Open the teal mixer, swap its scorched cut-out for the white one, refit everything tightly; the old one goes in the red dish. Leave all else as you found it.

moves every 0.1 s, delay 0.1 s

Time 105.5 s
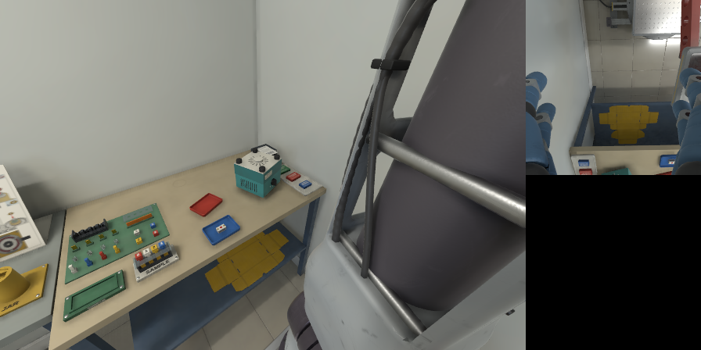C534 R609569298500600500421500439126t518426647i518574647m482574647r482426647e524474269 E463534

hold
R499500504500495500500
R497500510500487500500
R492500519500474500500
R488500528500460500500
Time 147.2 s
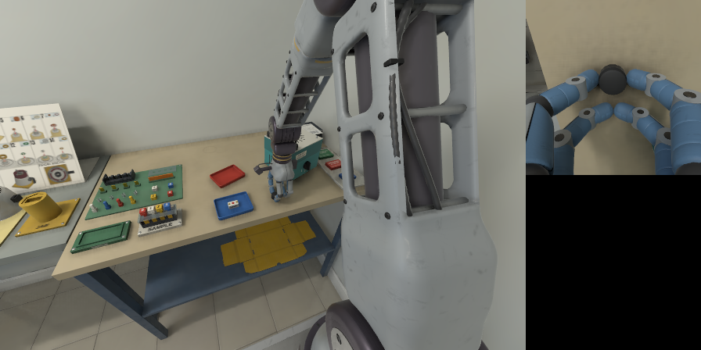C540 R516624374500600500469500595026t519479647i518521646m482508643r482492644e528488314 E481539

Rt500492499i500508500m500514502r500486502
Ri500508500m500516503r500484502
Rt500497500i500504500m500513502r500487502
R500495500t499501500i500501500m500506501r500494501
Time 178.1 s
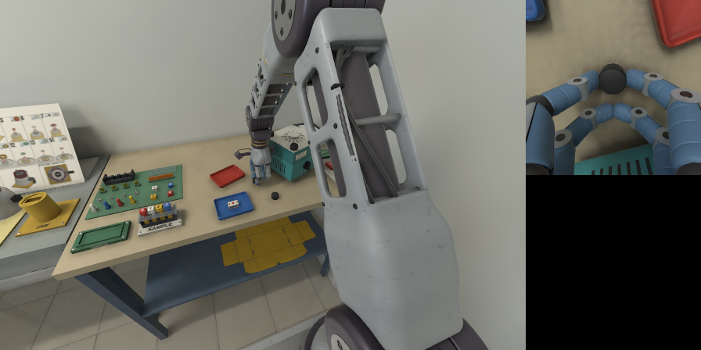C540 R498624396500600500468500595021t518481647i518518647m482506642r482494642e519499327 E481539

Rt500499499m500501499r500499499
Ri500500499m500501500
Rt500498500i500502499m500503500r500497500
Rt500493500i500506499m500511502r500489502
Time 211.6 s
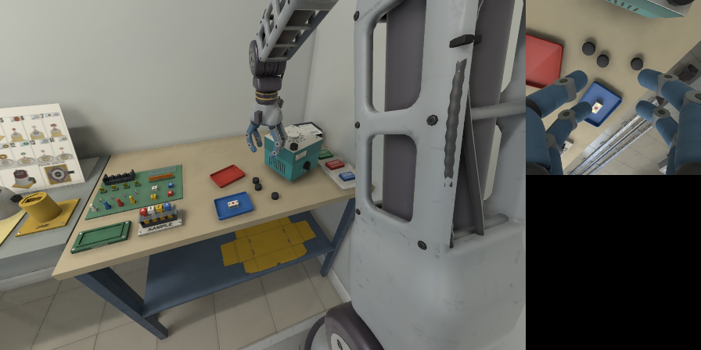C540 R505581384500600500580501440048t519468647i518532646m482532646r482468647e528480300 E481539

R541498522500541499500
R530501515500526499500
R518501508500512500500
R508501504
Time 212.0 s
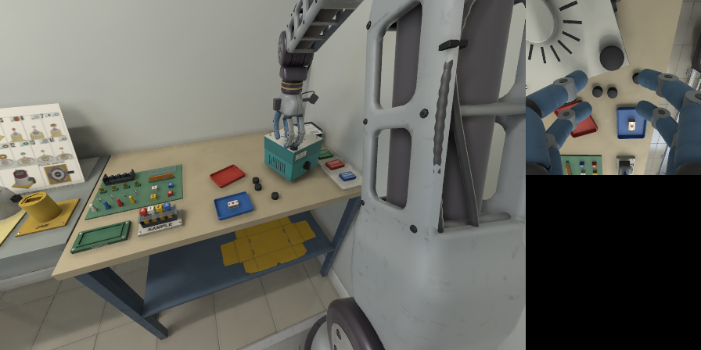C540 R522579393500600500534500406048t519468647i518532646m482532646r482468647e534482305 E481539

hold
R499500500500500499500
hold
hold
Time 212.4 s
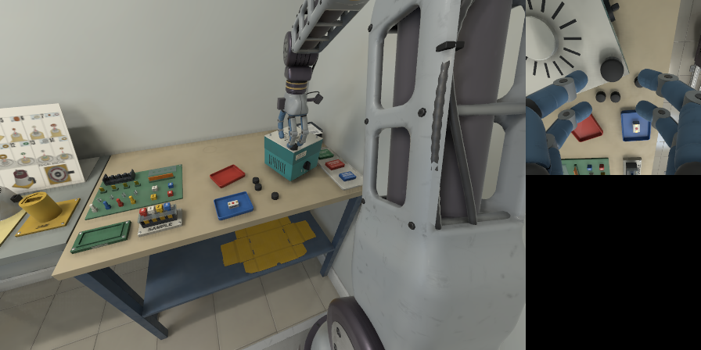C540 R524579394500600500530500405048t519468647i518532646m482532646r482468647e534482305 E481539

R500505500t500502500i500498500m500498500r500503500
R500511501t500505500i500495500m500495500r500505500
R499514501r500505500
R499512500t500505500i500495500m500495500r500505500
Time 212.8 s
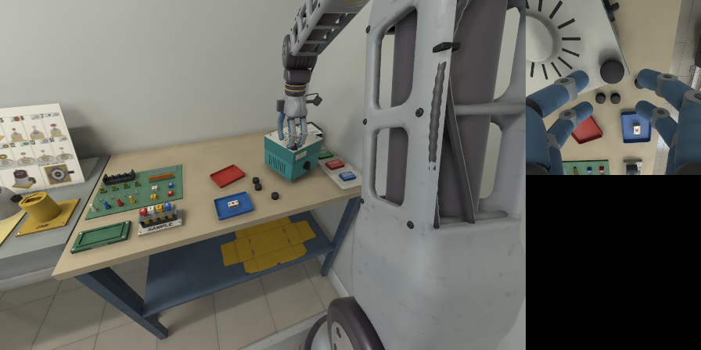C540 R524581394500600500530500405045t519470647i518530647m482530646r482470647e534483306 E481539

R500509500t500502499r500504499
R500506500t500508498i500489497m500489497r500512497
R500503500t499500500i500499500m500499500r500501500
R500501500t500506499i500492498m500492498r500508498
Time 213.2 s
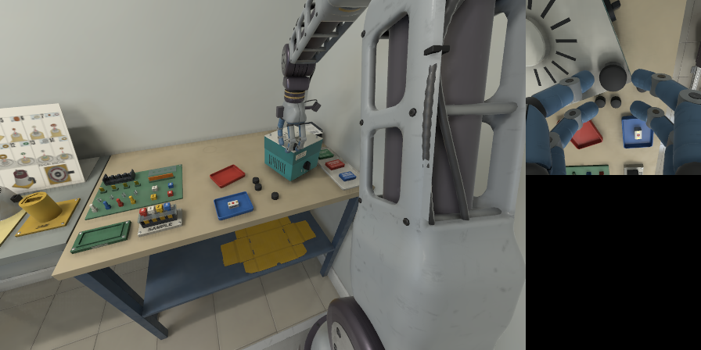C540 R524585394500600500530500405032t519475646i518524646m482524646r482477646e534484308 E481539

Rt500498501i500504501m500504501r500495501
hold
Rt500499501i500503501m500502501r500499501
Rt500504501i500502501m500496501r500503501
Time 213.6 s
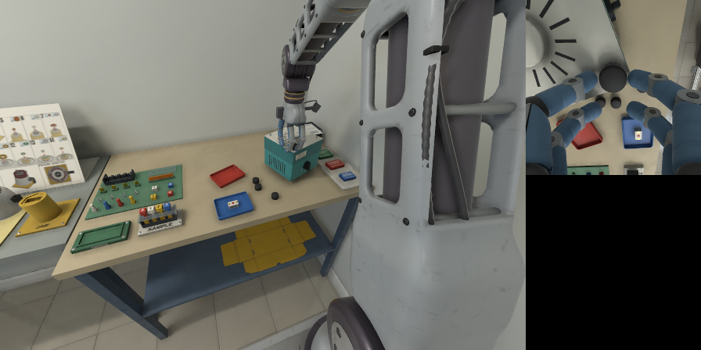C540 R524586394500600500530500405031t518476646i518523646m482523646r482478646e534484308 E481539

R500500500500499500500t500508501m500491501
Rt500505500m500496500r500504500
R500500499500498500500t500500499m500495500r500505500
R501500498500494500500t500503499i500499500m500499500r500501500
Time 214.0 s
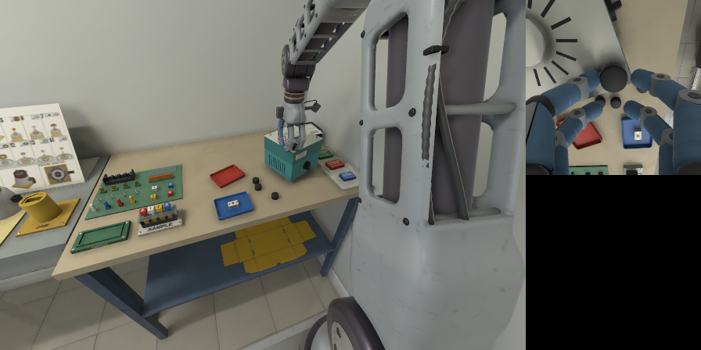C540 R524586394500600500531500405028t518480648i518525647m482518647r482480647e534484308 E481539

R501500498500489500500t500508498i500492498m500492498r500506498
R502500497500479500500t500515495i500483495m500485494r500514494
R503500495500468500500t500520492i500477491m500478489r500521490
R505500494500456500500i500479492r500517492
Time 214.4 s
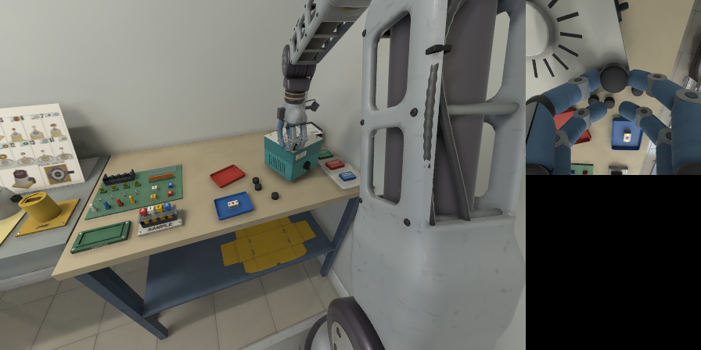C540 R525586394500600500548500412023t519482647i518521646m482510645r482488644e534483307 E481539

R506500494500447500500t500520492i500479491m500487494r500513494
R508500495500443500500
R510500496500441500500
R510500498500441500500
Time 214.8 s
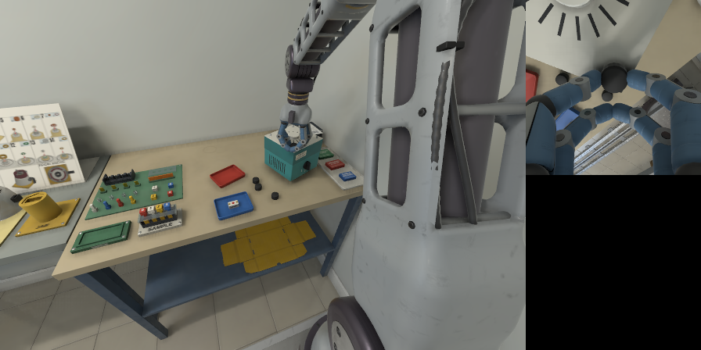C540 R527586391500600500594500467021t519483647i518520645m482504642r482493642e535482305 E481539

R510500501500441500500
R510500503500441500500
R509500505500442500500
R507500507500442500500
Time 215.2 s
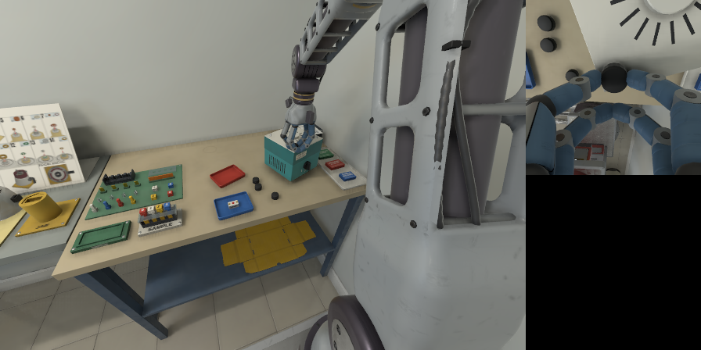C540 R531586391499600500586500551021t519483647i518520645m482504642r482493642e537482305 E481539

R506500509501441500500
R504500510501441500500
R502500511501441499500
R500500511501441499500
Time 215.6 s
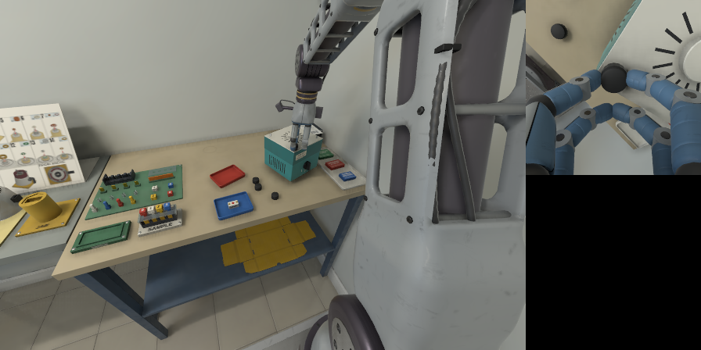C540 R533586394499600500517500598021t519483647i518520645m482504642r482493642e537483308 E481539

R498500511500442500500
R495500510500442500500
R493500509501441500500
R492500507501441500500
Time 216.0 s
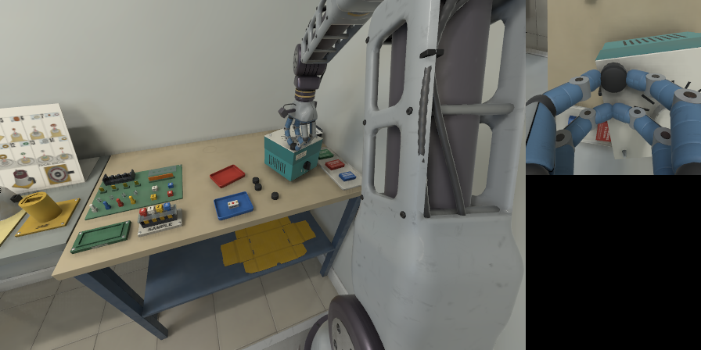C540 R532586398500600499436501577021t519483647i518520645m482504642r482493642e537485311 E481539

R491500505501441500500
R490500503500441501500
R490500501500442501500
R490500499501442500500
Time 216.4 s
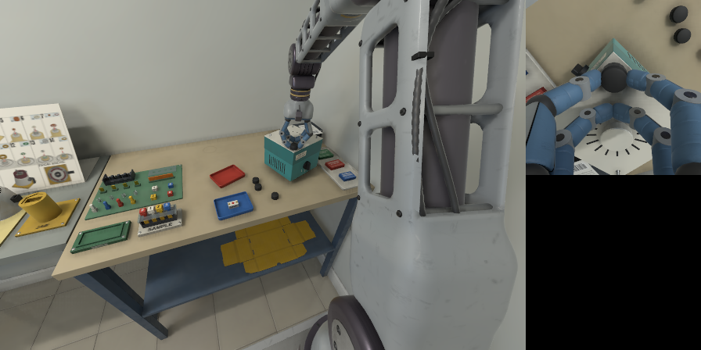C540 R529586400500600500400500501021t519483647i518520645m482504642r482493642e536486312 E481539

R490500497501441500500
R492500494500441500500
R493500493500443500500
R495500493500451501500
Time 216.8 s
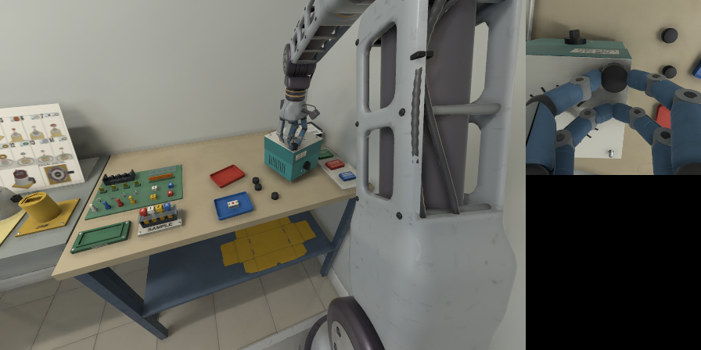C540 R525585399500600500434500425021t519483647i518520645m482504642r482493642e534485311 E481539

R497500494500462501500
R498500496500478500500
hold
Ri501479492
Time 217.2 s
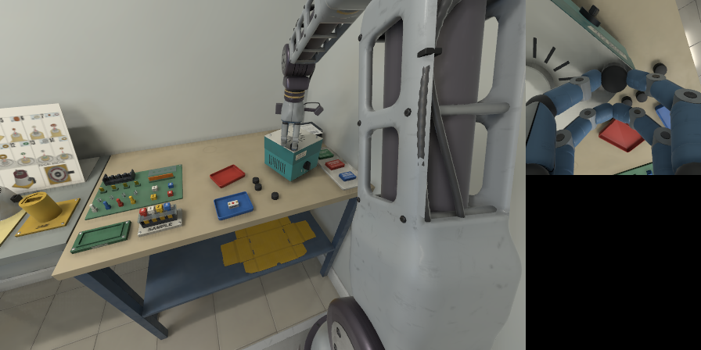C540 R524585396500600500485500401021t519483647i518520645m482504642r482493642e534484309 E481539

hold
Rt499515494i501484495m500491496r500510496
Rt500505499i500494499m500497499r500503499
R499500500500504500500t500499500i500500499m500501500r500499500
R500500502500516500500i500500499
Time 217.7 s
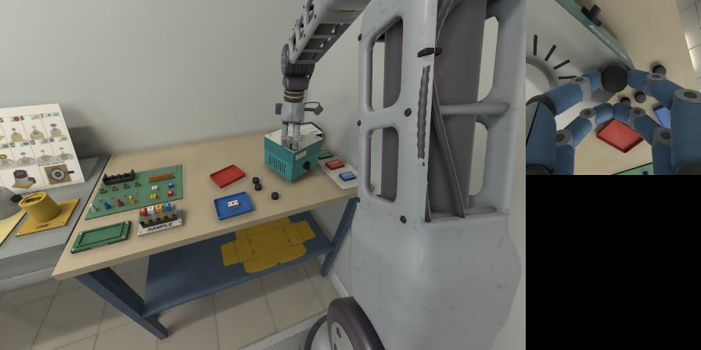C540 R524585396500600500486500401022t519482647i518520646m482505643r482493643e534484309 E481539

R501501504500530500500t500500499i500501499
R503501506499544501500t500500499i500501500m500501499r500499499
R505500507499554501500t500498500i500503501m500503500r500497500
R507500506500559500500t500495500i500506501m500510502r500491502
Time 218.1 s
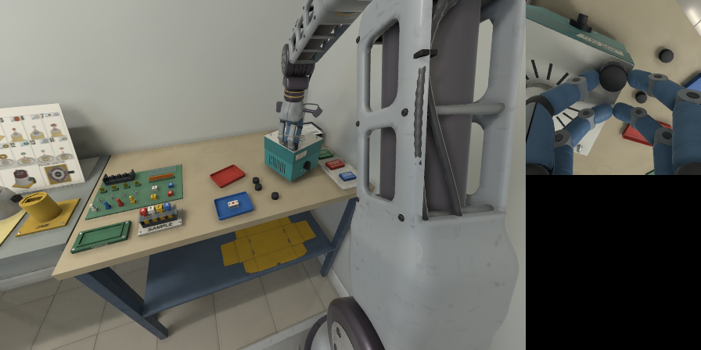C540 R525585398500600500447500415026t519480647i518522645m482506643r482491643e534485311 E481539

R508500505500560499500i500506501m500514503r500489503
R509500503500559500500t500498500m500513503r500490503
R509500501500559500500i500501500m500509502r500493502
R509499498500560500500i500499500r500495501
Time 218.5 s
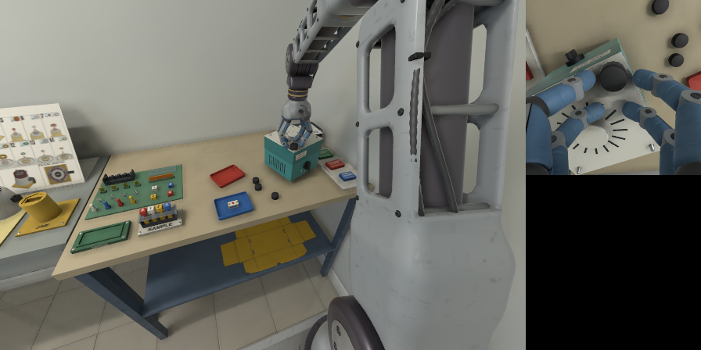C540 R528586400500600500401500486036t519475647i518527646m482519645r482481645e535486312 E481539

R508500497500560500500
R507500495500559500500i500498500
R506501494500559500500i500497500
R505500492500559500500m500501500
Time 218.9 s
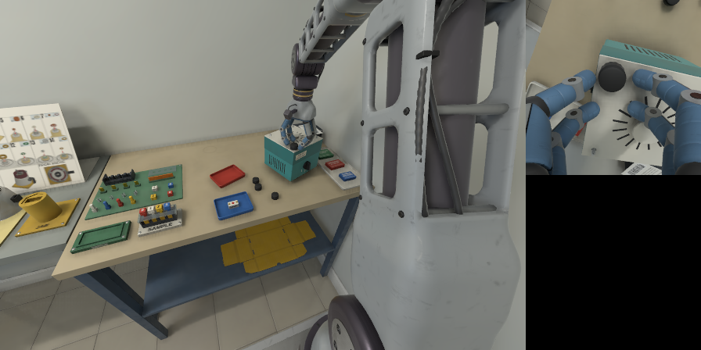C540 R532586399500600500426500568035t519476647i518526646m482523646r482477646e537485311 E481539

R504500491500559500500
R501500491500559500500
R499500491500560500500
R497500491500560500500
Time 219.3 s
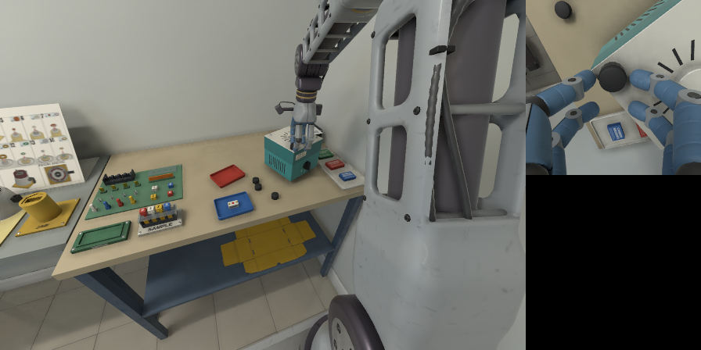C540 R533586395500600500505500600032t519476647i518524646m482524646r482476646e537484308 E481539

R496500492500559500500
R494500494500559500500
R492500495500559500500
R491500497500559501500
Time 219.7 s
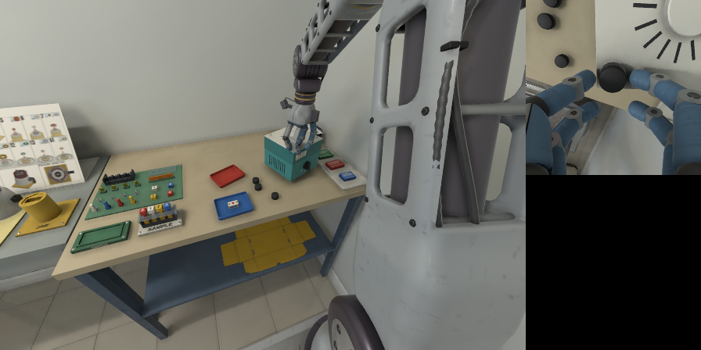C540 R531586392500600500580500559032t519476647i518524646m482524646r482476646e537482306 E481539

R491500498500559501500
R491500501500560500500
R491500503499560500500
R492500505499559500500
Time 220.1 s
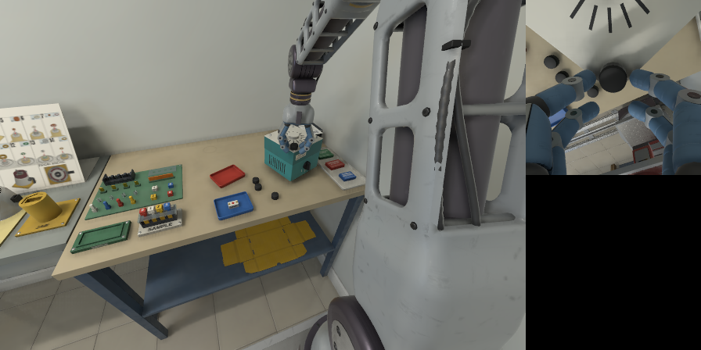C540 R527585391500600500597500476032t519476647i518524646m482524646r482476646e535482305 E481539

R493500506500558500500
R495500505500550500500
R497500504500538500500
R499500503500521500500
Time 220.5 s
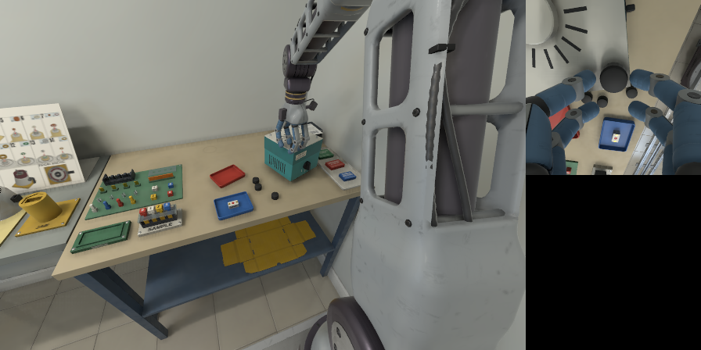C540 R525586393500600500548500412032t519476647i518524646m482524646r482476646e534483307 E481539

hold
R500500500500501500500
hold
hold
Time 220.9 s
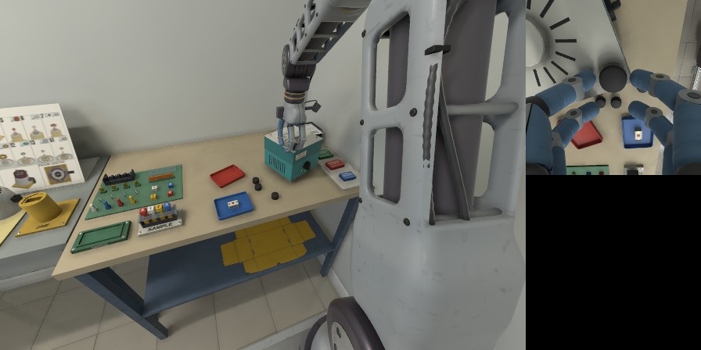C540 R524586394500600500530500405032t519476647i518524646m482524646r482476646e534483308 E481539

R500500500500499500500t500503499m500499500r500501500
R500500500500498500500t500506499i500496500m500496500r500504500
R500500500500498500500t500506500i500492501m500492501r500508501
R501500499500495500500t500505500i500494500m500496500r500504500
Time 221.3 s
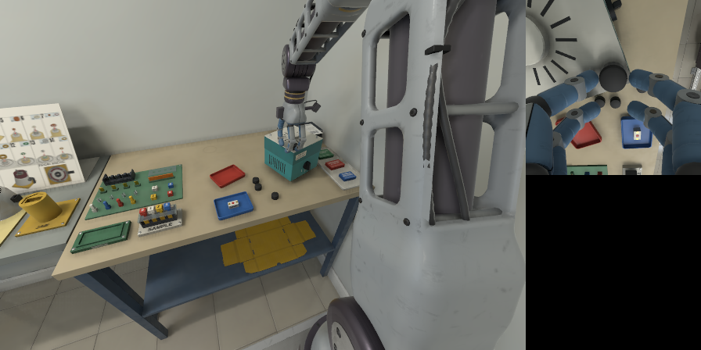C540 R524586394500600500532500405027t519479646i518522646m482522646r482478646e534483308 E481539

R502500498500484500500t500499500i500501500m500495500r500505500
R503500496500470500500t500504498i500494498m500496498r500504498
R504500494500456500500t500511496i500484495m500487495r500513495
R506500494500447500500t500517493i500476490m500480491r500520491
